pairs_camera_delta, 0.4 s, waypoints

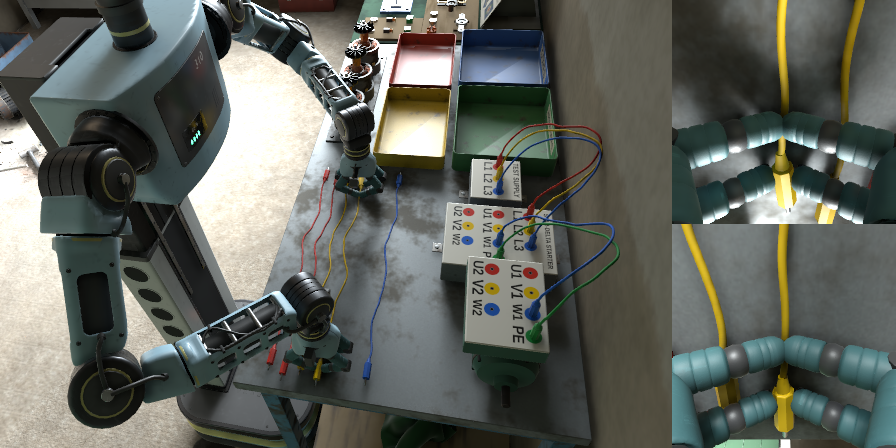R -27 265 975, 9 66 75, 98 9 -20, 0, tips 19 -6 108, 19 7 109, -19 11 108, -19 -12 107. L 61 -75 1265, 9 66 75, -99 -5 17, 0, tips 19 6 109, 19 -7 109, -19 -12 108, -19 12 108. Base. Camera 894, -9 -66 -75

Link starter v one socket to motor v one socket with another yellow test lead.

R: position x=-2 y=-13 z=-16 rotation rx=+0.0 ry=+0.1 rz=-0.1 thumb thumb_x=+0 thumb_y=+5 thumb_z=-4 index index_x=+0 index_y=-9 index_z=-7 middle middle_x=+0 middle_y=-10 middle_z=-7 ring ring_x=+0 ring_y=+8 ring_z=-4 | L: position x=-2 y=-15 z=-16 rotation rx=+0.3 ry=-0.1 rz=+0.0 thumb thumb_x=+0 thumb_y=-6 thumb_z=-4 index index_x=+0 index_y=+9 index_z=-6 middle middle_x=+0 middle_y=+8 middle_z=-6 ring ring_x=+0 ring_y=-8 ring_z=-5 | base forward=+0 left=+0 turn_left=+0.0
